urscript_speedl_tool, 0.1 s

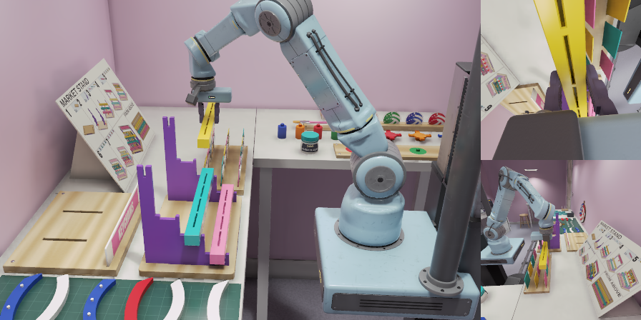R -100 509 1320, 0 100 -1, 100 0 -4, 30. Base. Camera 1498, 0 44 90, 100 0 0

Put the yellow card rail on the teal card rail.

speedl(in_tool([-0.211, 0.031, -0.002, -0.02, -0.02, 0.02]), a=5)
rq_move(255)
set_base([0.000, 0.000, 0.00])
